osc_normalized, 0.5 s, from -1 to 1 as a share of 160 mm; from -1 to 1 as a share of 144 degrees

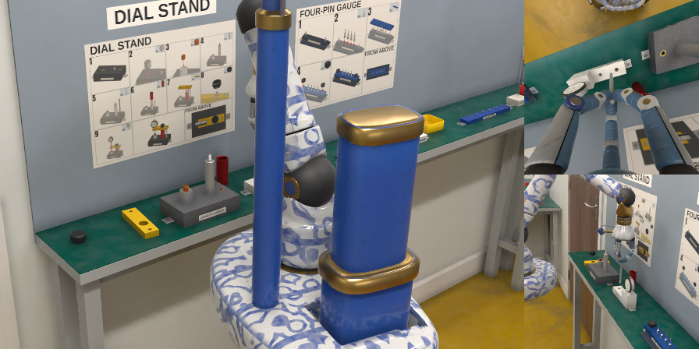R 497 -117 165, 0 1 -100, 57 82 1, 2, tips 0 -8 146, 8 4 146, -8 5 146. Base. Camera -1149 717 895, 81 -41 -42, -44 -90 2

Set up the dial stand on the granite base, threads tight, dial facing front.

[-0.173, 0.615, 0.107, -0.002, 0.001, 0.251, 1.00, 0.000, 0.000, 0.000, 0.000, 0.000, 0.000, 0.000, 0.000, 0.000, 0.000, 0.000, 0.000]
